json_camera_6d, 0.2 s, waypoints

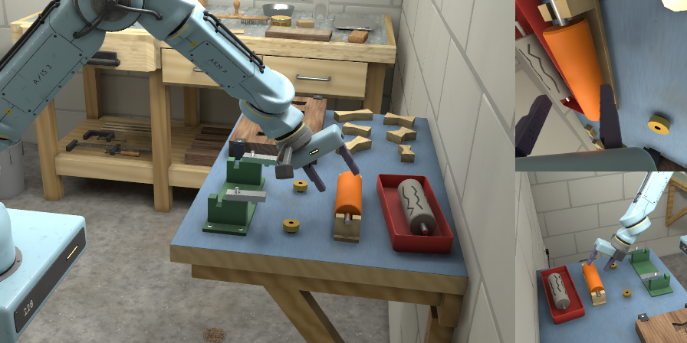R 120 22 1170, 54 79 28, -83 44 34, 59. Camera 571, 3 -91 -42
{"arm": {"position": [0.120, 0.022, 1.170], "rotation": [-0.151, 0.415, -0.897, -0.828, 0.443, 0.344], "gripper": 0.059}}

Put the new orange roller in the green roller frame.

{"arm": {"position": [0.128, 0.039, 1.172], "rotation": [-0.143, 0.415, -0.898, -0.829, 0.446, 0.338], "gripper": 0.059}}
